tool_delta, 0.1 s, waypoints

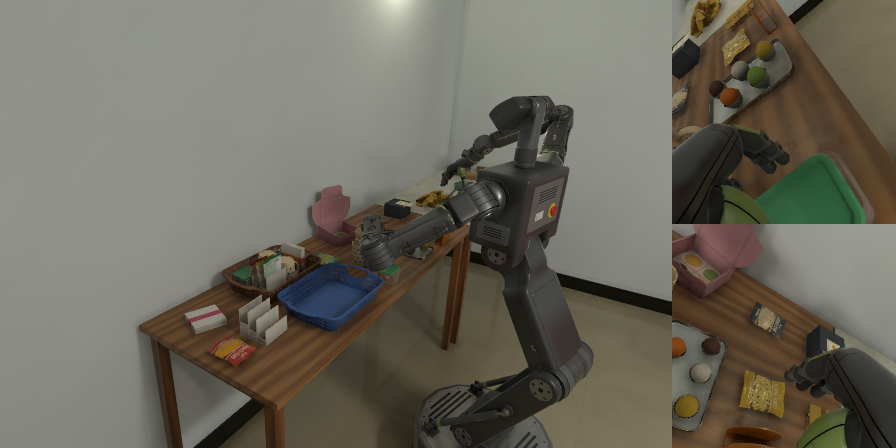R 522 515 1813, 0 100 0, -66 0 75, 96, tips 15 -12 123, 21 106 124, 4 106 125, -13 107 122, -28 104 102. L 209 748 1532, 0 100 1, -50 1 -87, 83, tips 14 3 124, 24 -95 126, 7 -96 125, -10 -41 63, -22 -40 56. Base. Camera 830, 1 36 93, 100 -2 0

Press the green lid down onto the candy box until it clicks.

R500500500500500500500 L500500500500500500474t501485500i500512500m500512500r500500503l501501503 B500500500
